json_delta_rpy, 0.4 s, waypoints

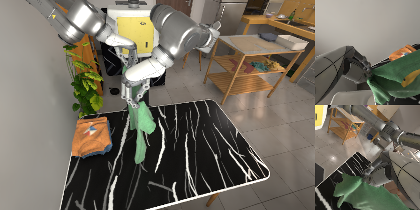R 494 -84 1152, 0 9 -100, -9 99 9, 0, tips 18 47 134, 27 55 136, 6 47 132, -11 52 132. L 730 -84 1151, 1 -8 -100, -12 99 -8, 0, tips 19 -49 132, 26 -61 136, 8 -56 135, -11 -52 132. Base. Camera 1094 -113 1461, -71 20 -67, 23 97 4

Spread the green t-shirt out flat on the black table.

{"right": {"position": {"x": -0.4, "y": -29.4, "z": 26.2}, "rotation": {"roll": -0.2, "pitch": 0.3, "yaw": 0.0}, "thumb": {"thumb_x": 6.5, "thumb_y": 43.1, "thumb_z": -26.4}, "index": {"index_x": -9.9, "index_y": -28.2, "index_z": -15.1}, "middle": {"middle_x": -0.7, "middle_y": -5.4, "middle_z": -3.9}, "ring": {"ring_x": 0.0, "ring_y": 0.4, "ring_z": -0.1}}, "left": {"position": {"x": -1.0, "y": -29.9, "z": 26.5}, "rotation": {"roll": 0.3, "pitch": -0.4, "yaw": 0.4}, "thumb": {"thumb_x": 5.0, "thumb_y": -35.0, "thumb_z": -22.0}, "index": {"index_x": -5.5, "index_y": 27.3, "index_z": -13.5}, "middle": {"middle_x": -2.6, "middle_y": 12.5, "middle_z": -6.8}, "ring": {"ring_x": 0.0, "ring_y": 0.1, "ring_z": 0.0}}}
